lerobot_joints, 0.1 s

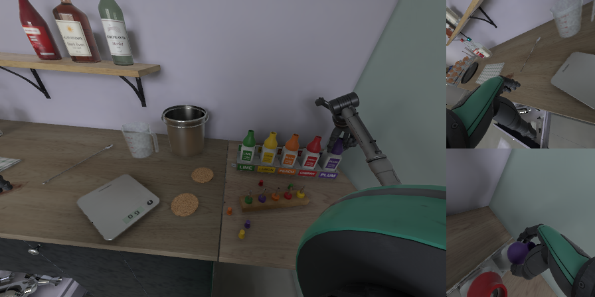R joints -1 63 44 82 17 -105 65, 280 -761 141, 0 0 -100, -31 -95 0, 51, tips 13 14 124, 24 79 126, 7 79 126, -10 40 59, -22 39 54. L joints 47 21 -15 104 22 -102 19, 572 207 153, 0 0 -100, -100 0 0, 96, tips 15 12 123, 21 -106 124, 4 -106 125, -13 -107 122, -28 -104 102. Torso joints 261. Base. Head -36 29. Camera 122 -53 473, 66 -51 -56, -58 -81 6
{"right_j1.pos": -1.4, "right_j2.pos": 63.0, "right_j3.pos": 43.7, "right_j4.pos": 82.2, "right_j5.pos": 16.9, "right_j6.pos": -105.2, "right_j7.pos": 65.3, "right_grip.pos": 53, "right_thumb_x.pos": 13.5, "right_thumb_y.pos": 13.7, "right_thumb_z.pos": 124.3, "right_index_x.pos": 24.2, "right_index_y.pos": 79.2, "right_index_z.pos": 125.6, "right_middle_x.pos": 6.5, "right_middle_y.pos": 79.2, "right_middle_z.pos": 125.8, "right_ring_x.pos": -9.6, "right_ring_y.pos": 40.1, "right_ring_z.pos": 59.2, "right_little_x.pos": -21.7, "right_little_y.pos": 39.0, "right_little_z.pos": 53.7, "left_j1.pos": 46.7, "left_j2.pos": 20.9, "left_j3.pos": -14.7, "left_j4.pos": 104.4, "left_j5.pos": 21.6, "left_j6.pos": -101.8, "left_j7.pos": 19.0, "left_grip.pos": 100, "left_thumb_x.pos": 15.0, "left_thumb_y.pos": 12.0, "left_thumb_z.pos": 123.1, "left_index_x.pos": 21.1, "left_index_y.pos": -105.6, "left_index_z.pos": 124.2, "left_middle_x.pos": 4.0, "left_middle_y.pos": -106.2, "left_middle_z.pos": 125.3, "left_ring_x.pos": -12.6, "left_ring_y.pos": -106.9, "left_ring_z.pos": 121.5, "left_little_x.pos": -28.1, "left_little_y.pos": -104.4, "left_little_z.pos": 102.2, "t1.pos": 260.7, "forward.pos": 0.0, "left.pos": 0.0, "turn_left.pos": 0.0, "pan.pos": -35.7, "tilt.pos": 28.9}

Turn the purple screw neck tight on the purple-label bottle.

{"right_j1.pos": -5.2, "right_j2.pos": 59.7, "right_j3.pos": 50.1, "right_j4.pos": 86.1, "right_j5.pos": 18.7, "right_j6.pos": -100.2, "right_j7.pos": 53.8, "right_grip.pos": 63, "right_thumb_x.pos": 14.5, "right_thumb_y.pos": 8.8, "right_thumb_z.pos": 124.3, "right_index_x.pos": 24.1, "right_index_y.pos": 83.9, "right_index_z.pos": 125.6, "right_middle_x.pos": 6.5, "right_middle_y.pos": 84.7, "right_middle_z.pos": 125.8, "right_ring_x.pos": -9.6, "right_ring_y.pos": 40.1, "right_ring_z.pos": 61.2, "right_little_x.pos": -20.7, "right_little_y.pos": 39.0, "right_little_z.pos": 55.7, "left_j1.pos": 46.7, "left_j2.pos": 20.9, "left_j3.pos": -14.7, "left_j4.pos": 104.5, "left_j5.pos": 21.6, "left_j6.pos": -101.8, "left_j7.pos": 19.0, "left_grip.pos": 100, "left_thumb_x.pos": 15.0, "left_thumb_y.pos": 12.0, "left_thumb_z.pos": 123.1, "left_index_x.pos": 21.1, "left_index_y.pos": -105.6, "left_index_z.pos": 124.2, "left_middle_x.pos": 4.0, "left_middle_y.pos": -106.2, "left_middle_z.pos": 125.3, "left_ring_x.pos": -12.6, "left_ring_y.pos": -106.9, "left_ring_z.pos": 121.5, "left_little_x.pos": -28.2, "left_little_y.pos": -104.4, "left_little_z.pos": 102.2, "t1.pos": 260.7, "forward.pos": 0.0, "left.pos": -0.1, "turn_left.pos": 0.0, "pan.pos": -35.6, "tilt.pos": 28.9}
